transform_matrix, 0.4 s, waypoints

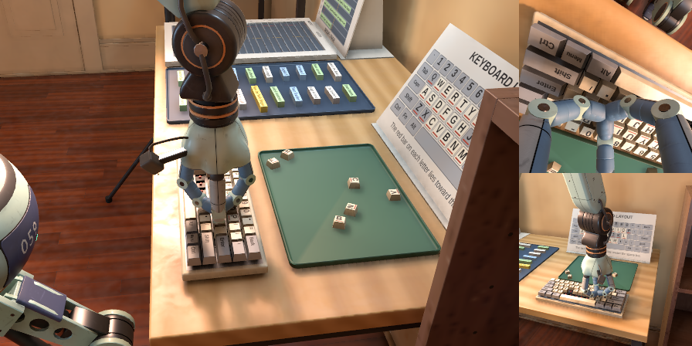R 327 -57 33, 0 0 -100, -2 100 0, 0, tips 0 -7 131, 6 3 132, -6 3 132. Base. Camera 325 -637 480, 8 83 -55, 100 -9 1
matrix: -1.000 -0.019 0.003 0.327 -0.019 1.000 0.003 -0.057 -0.003 0.003 -1.000 0.033; gripper: 0.000; thumb: 0.000 -0.007 0.131; index: 0.006 0.003 0.132; middle: -0.006 0.003 0.132
base: 0.000 0.000 0.000

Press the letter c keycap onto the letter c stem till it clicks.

matrix: -1.000 -0.018 0.002 0.326 -0.018 1.000 0.002 -0.057 -0.002 0.002 -1.000 0.039; thumb: 0.000 -0.001 0.128; index: -0.004 -0.002 0.126; middle: 0.004 -0.002 0.125
